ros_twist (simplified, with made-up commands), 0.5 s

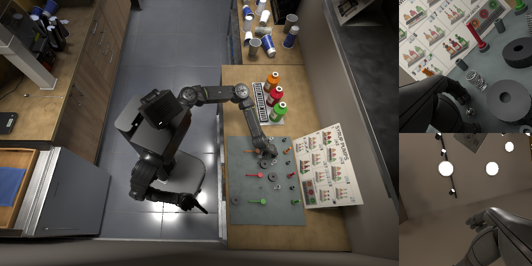R 353 -245 372, 80 -18 57, -57 3 82, 81, tips 13 -10 103, 18 89 104, 3 90 105, -11 90 102, -24 88 86. L 598 243 24, 0 -1 -100, -95 -32 0, 39, tips 13 -14 104, 20 -65 105, 5 -65 105, -8 -33 56, -18 -33 50. Base. Camera 396 -308 1275, -19 37 -91, 91 42 -1

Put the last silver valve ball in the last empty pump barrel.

right_twist: {linear: {x: 0.000, y: 0.000, z: 0.000}, angular: {x: 0.00, y: 0.00, z: 0.00}}
right_gripper: {position: 0.081}
right_thumb: {thumb_x: 0.000, thumb_y: 0.000, thumb_z: 0.000}
right_index: {index_x: 0.000, index_y: 0.000, index_z: 0.000}
right_middle: {middle_x: 0.000, middle_y: 0.000, middle_z: 0.000}
right_ring: {ring_x: 0.000, ring_y: 0.000, ring_z: 0.000}
right_little: {little_x: 0.000, little_y: 0.000, little_z: 0.000}
left_twist: {linear: {x: 0.001, y: 0.001, z: -0.001}, angular: {x: 0.00, y: 0.00, z: 0.00}}
left_gripper: {position: 0.030}
left_thumb: {thumb_x: 0.000, thumb_y: -0.010, thumb_z: 0.000}
left_index: {index_x: 0.000, index_y: 0.009, index_z: 0.000}
left_middle: {middle_x: 0.000, middle_y: 0.010, middle_z: 0.000}
left_ring: {ring_x: 0.000, ring_y: 0.000, ring_z: 0.000}
left_little: {little_x: 0.000, little_y: 0.000, little_z: 0.000}
cmd_vel: {linear: {x: 0.000, y: 0.000}, angular: {z: 0.000}}
